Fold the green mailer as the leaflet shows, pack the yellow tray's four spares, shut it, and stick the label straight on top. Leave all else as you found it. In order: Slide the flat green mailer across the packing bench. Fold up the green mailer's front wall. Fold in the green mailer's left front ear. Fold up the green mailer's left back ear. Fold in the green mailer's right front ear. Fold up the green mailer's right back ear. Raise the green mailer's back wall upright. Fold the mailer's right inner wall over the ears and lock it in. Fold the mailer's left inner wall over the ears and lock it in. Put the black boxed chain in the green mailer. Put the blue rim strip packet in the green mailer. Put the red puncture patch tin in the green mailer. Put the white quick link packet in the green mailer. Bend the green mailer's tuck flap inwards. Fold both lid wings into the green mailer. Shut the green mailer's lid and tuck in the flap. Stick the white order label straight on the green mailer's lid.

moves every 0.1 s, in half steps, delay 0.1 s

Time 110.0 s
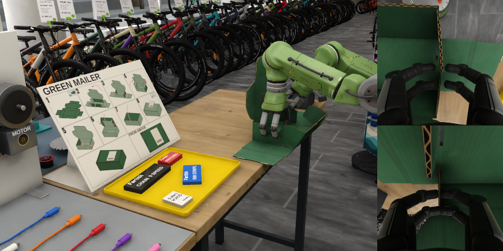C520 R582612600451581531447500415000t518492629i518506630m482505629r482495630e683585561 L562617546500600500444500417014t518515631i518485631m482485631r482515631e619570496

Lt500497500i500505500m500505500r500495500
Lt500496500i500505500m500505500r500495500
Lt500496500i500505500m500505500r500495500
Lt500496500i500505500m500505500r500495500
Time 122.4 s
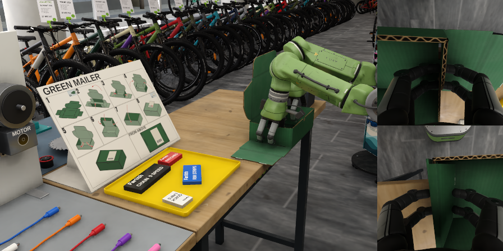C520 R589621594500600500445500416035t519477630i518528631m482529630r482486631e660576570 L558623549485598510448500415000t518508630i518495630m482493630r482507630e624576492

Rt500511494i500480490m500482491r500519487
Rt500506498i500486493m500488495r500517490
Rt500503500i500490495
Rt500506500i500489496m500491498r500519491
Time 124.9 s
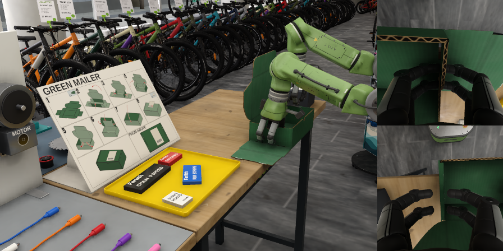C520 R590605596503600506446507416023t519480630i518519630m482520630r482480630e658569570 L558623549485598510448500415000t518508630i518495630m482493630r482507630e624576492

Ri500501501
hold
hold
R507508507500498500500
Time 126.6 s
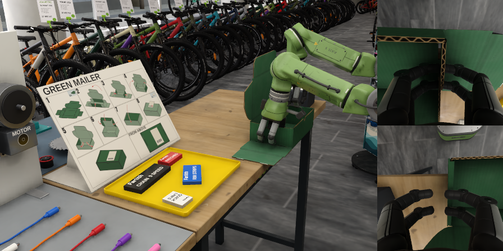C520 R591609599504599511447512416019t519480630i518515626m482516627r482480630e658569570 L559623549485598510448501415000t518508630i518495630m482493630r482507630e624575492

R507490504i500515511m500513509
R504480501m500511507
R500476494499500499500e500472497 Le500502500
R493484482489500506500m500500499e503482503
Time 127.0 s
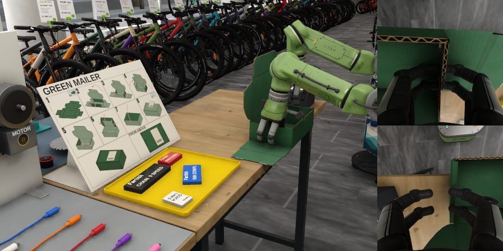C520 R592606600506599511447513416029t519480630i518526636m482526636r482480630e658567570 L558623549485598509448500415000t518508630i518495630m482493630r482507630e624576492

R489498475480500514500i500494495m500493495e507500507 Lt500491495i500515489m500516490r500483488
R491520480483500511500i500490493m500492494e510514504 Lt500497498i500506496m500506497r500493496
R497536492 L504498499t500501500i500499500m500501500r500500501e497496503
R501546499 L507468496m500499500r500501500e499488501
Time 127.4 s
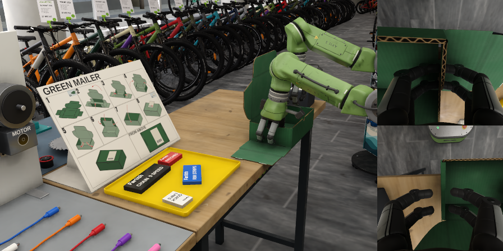C520 R590606596500600501447501415028t519480630i518524633m482523632r482480630e659566571 L558623550485598510448500415000t518509630i518495630m482493630r482507630e624577492

R501544499i500496499m500497499r500502500 L510434493t500502500i500498500m500498500r500502500e497480503
R503528497t500502501i500494500m500495500r500504501e503512500 L511406491t500502499i500498499m500498499r500502499e494470506
Rt500503500m500495500r500504500e503508500 L513398484e496480504
Rt500504500i500495500m500495500r500505500 L500418458497500497500t500507500i500491500m500493500r500508500
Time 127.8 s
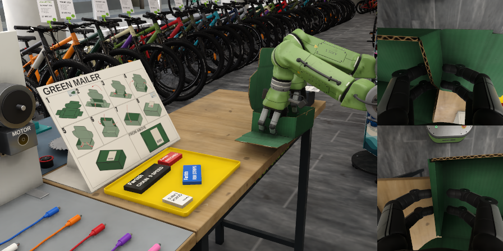C520 R590615596500600500447500415021t519481631i518518631m482519630r482482630e660570571 L560612548485598510448500415003t518511630i518492630m482490630r482509631e624573492

Rt500504500i500494500m500495500r500505500 L485454427496500493500t500512502i500486500m500487500r500513500
Rt500503500i500500499m500501500r500505500 L475482405494502492500t500516501i500482500m500483500r500517500
Rt500503500m500502500r500505500 L473502397496502490500t500516503i500481503m500482503r500518503
Rt500504500i500502500r500505500 L473520397499500487500t500514508i500481510m500482510r500519510
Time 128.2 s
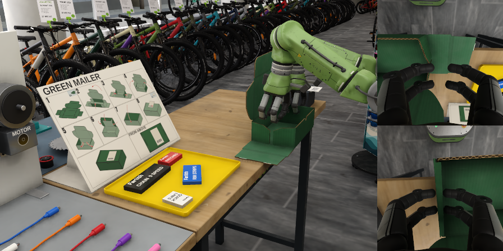C520 R590615596500600500447500415011t519486631i518513631m482514631r482488631e660570570 L558600535489599508447501415028t518523631i518479630m482479630r482521630e623569489

Rt500504500r500505500e499502501 L473538400503500486500t500517515i500482516m500482516r500519516e497492466
Rt500504500r500505500 L473548403507502487500t500517512i500487511m500486511r500514511e494498469
Rt500504500r500500499 L475552405507502487500t500517506i500484506m500483506r500516506e489506472
Rt500504500 L475554405507500487500t500516501i500483501m500483501r500517501e481508473
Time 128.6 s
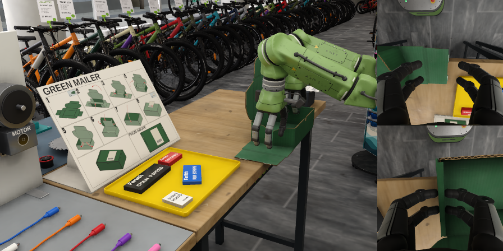C520 R590615596500600500447500415009t519490631i518515631m482516631r482492631e660571571 L552608513499599511447508416074t519546645i518455645m482455645r482545645e622568482

Rt500501498i500495498m500496498r500505497 L475550408507500487500t500518499i500481500m500481500r500519500
Rt500506495i500487493m500487493r500513493 L478546417507500487500t500517500i500481500m500482500r500518500
Rt500511491i500479487m500480488r500520487 L481538431506500491500t500510500m500487500r500513500
Rt500512491i500479486m500479487r500521486 L490522459503500497500t500505500
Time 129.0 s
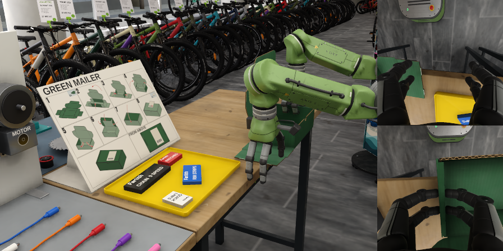C520 R590615595500600500447500415005t519492630i518514630m482515630r482494630e660571571 L547619494509598517448519417120t519568647i518433646m482432647r482568647e617569476

L499506484500500500500t500504499
Lt500502500
Rr500521485
hold
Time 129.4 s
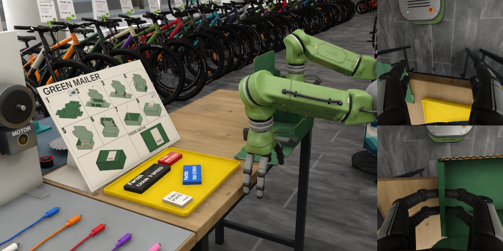C520 R590615595500600500447500415005t519493630i518513630m482514630r482493630e660571571 L545622489511598518448521417126t519575646i518426647m482426646r482574647e615569475

hold
L503500500
hold
R504500501
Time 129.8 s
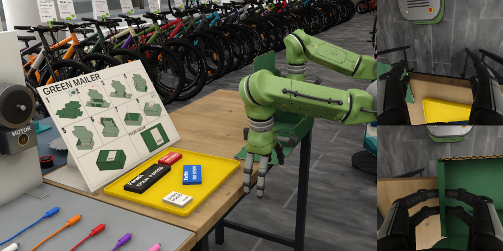C520 R590615595500600500447500415005t519493630i518513630m482514630r482493630e660571571 L545622489511598518448521417126t519574647i518426647m482426646r482574647e615569475

L503500503
hold
hold
hold
R501504501 L506530497500498500500
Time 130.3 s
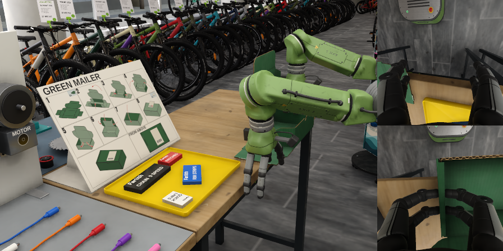C520 R590615596500600500447500415005t519493630i518513630m482514630r482493630e661571571 L545622489511598518448521417126t519574647i518426647m482426646r482574647e615570475

R501506501 L510562499500496500500
R503506500 L514578508500496500500
L519578521500496500500
L523566531
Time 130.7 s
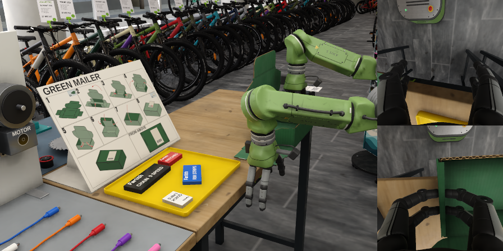C520 R590615596499600500447500415005t519493630i518514630m482514630r482493629e660571571 L547633489511598518450521416126t519574647i518426647m482426646r482574647e617574475

R504506501 L524544535
L519508527
L510476513
L503450503
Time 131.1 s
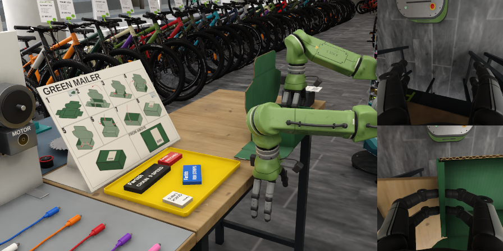C520 R590615596499600500447500415005t519493629i518514630m482514630r482493629e661571571 L551643496511598518451521416126t519574647i518426647m482426646r482574647e621577476

L500436497
L501424501
L506418511t500499500i500501500m500501500r500499500
L514412523496500501500
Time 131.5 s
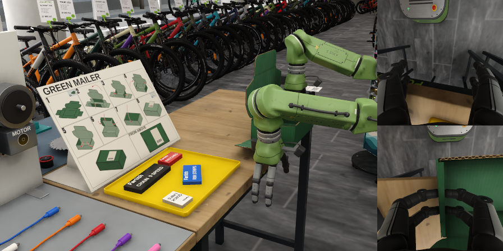C520 R590615596499600500447500415005t519493630i518514630m482514630r482493629e661571571 L551630496510598518451521416126t519574647i518426647m482426647r482574647e621574476

L519408535492500503500t500497500i500503500m500502500r500497500
L520412551490500504500t500497501i500504501m500503501r500496501
L517418568489502506500t500490503i500515504m500514504r500485504
L508430583489502506500t500481504i500528505m500527504r500472505
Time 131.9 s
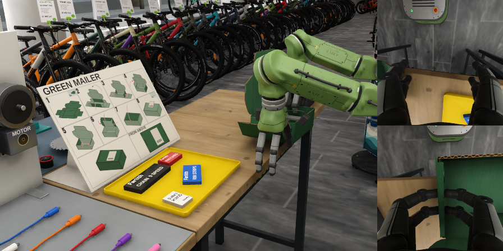C520 R590615596499600500447500415005t519493630i518514630m482514629r482493630e661571571 L554611503507599513450515414126t519571647i518430647m482430648r482571647e623569478

Rt499511492i500479487m500481488r500522483 L496442595489500506500t500481503i500529504m500529503r500471504
L492454602487500507500t500480501i500530500m500529499r500470500
L495466605487500507500t500487499i500519498m500518498r500481498
L503482590493500504500t500487497i500516495m500516495r500483495
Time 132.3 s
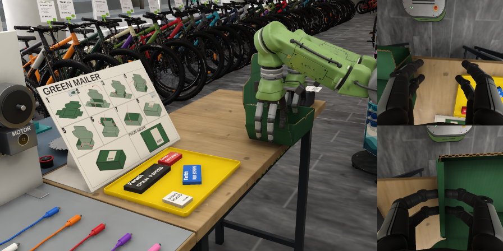C520 R590615596499600500447500415004t518493629i518514630m482514629r482493629e660571571 L554599522502600504450505414070t519549651i518462652m482462652r482539652e618562487

L513492572497500503500t500485494i500515492m500516492r500483492
L519502552t500494497i500502496m500503496r500496496
L520506537t500506499i500485500m500486500r500514500
L520510531t500519500i500469502m500470502r500531502
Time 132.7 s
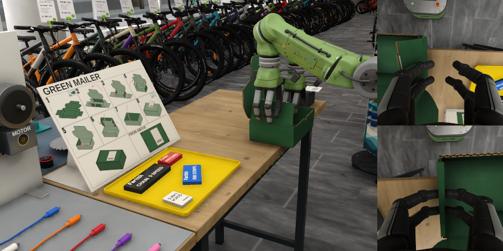C520 R590615596499600500447500415004t518493629i518514630m482514629r482493629e661571571 L555597538500600500449500414034t519532646i518481645m482481644r482519645e615560495

L521514532t500512500i500476501m500477501r500522501
L523520534t500506499i500479499m500481499r500513499
L523526534t500499500i500486499r500502499
L519536530i500489499
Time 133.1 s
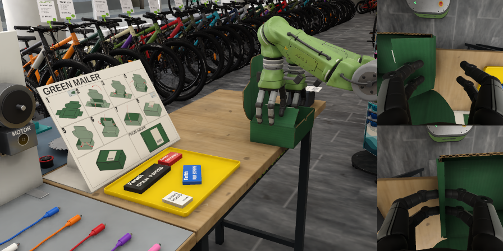C520 R590615596500600500447500415004t518493629i518513630m482514630r482493629e661571571 L559600544500600500449500414074t519547647i518457646m482457646r482546647e616562498

L514542523t500496499i500500498m500501499r500497499
L511546514t500495496i500505499m500506500r500495495
L509548508t500493493i500509497m500509497r500494493
L504546504t500495494i500510494m500509494r500495494
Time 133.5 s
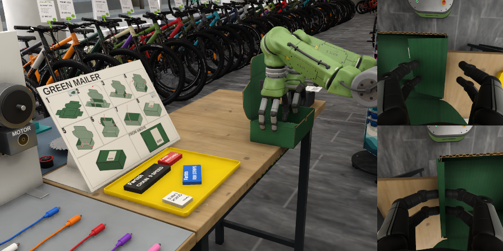C520 R590615596499600500447500415004t518493629i518514630m482514630r482493629e661571571 L563608550500600500449500414075t519543645i518452645m482453645r482543645e617568499

L501544501t500494492i500510490m500509490r500494491
L500540497t500492491i500511489m500502499
L499534493i500498502m500497504r500496493
L499520493t500496497i500498504m500498504r500498499
